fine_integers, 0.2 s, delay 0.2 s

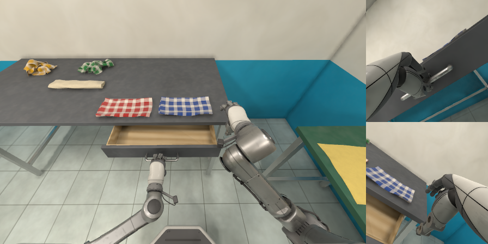R 548 -176 931, 50 1 -87, 87 2 50, 89, tips 10 -2 134, 25 103 135, 7 103 135, -12 104 132. L 484 100 712, 77 0 -64, -64 -1 -77, 0, tips 17 -44 133, 26 -55 136, 8 -52 134, -11 -57 131. Base. Head 0 48. Camera 134 0 1387, 67 0 -75, 0 -100 0
54811,-17649,93142,19105,19450,5216,8884,1004,-181,13364,2535,10320,13537,650,10326,13510,-1182,10360,13171,48370,10039,71151,-17038,16884,-8022,0,1750,-4353,13291,2571,-5536,13569,765,-5218,13413,-1132,-5727,13056,0,0,0,5,8376

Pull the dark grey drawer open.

54741,-17654,93187,19112,19454,5205,8882,1018,-176,13367,2531,10339,13534,645,10345,13510,-1177,10379,13168,43678,10024,71343,-17244,17159,-7655,0,2054,-7777,11390,1856,-3068,12280,555,-4311,12842,-1098,-5164,12787,-3,3,0,-14,8368
